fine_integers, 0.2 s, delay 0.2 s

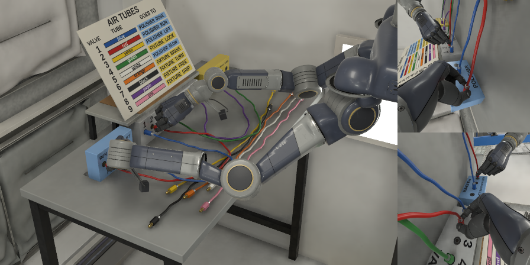R 693 112 56, 73 0 -68, 1 100 0, 2, tips 16 34 124, 16 58 126, 6 45 63, -11 43 56, -22 42 51. L 694 354 56, 74 -3 -67, 3 100 -1, 1, tips 16 -36 124, 17 -59 126, 6 -45 62, -10 -43 56, -22 -42 51. Base. Camera -170 1330 933, 44 -74 -52, -87 -50 -1
69290,11170,5619,71,23249,-17,196,1617,3437,12410,1576,5771,12568,636,4495,6269,-1050,4286,5572,-2191,4163,5063,69416,35400,5624,376,23097,-237,138,1641,-3586,12391,1661,-5904,12584,640,-4544,6214,-984,-4338,5570,-2182,-4185,5073,0,0,0

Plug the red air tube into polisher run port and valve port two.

69366,11190,5639,79,23237,-19,0,1827,5595,11618,1942,3820,11774,632,4500,6290,-1074,4309,5555,-2140,4165,5050,69484,35429,5601,365,23093,-230,0,1884,-6303,11237,2136,-2988,11230,636,-4545,6204,-1001,-4325,5540,-2135,-4156,5098,23,6,-1
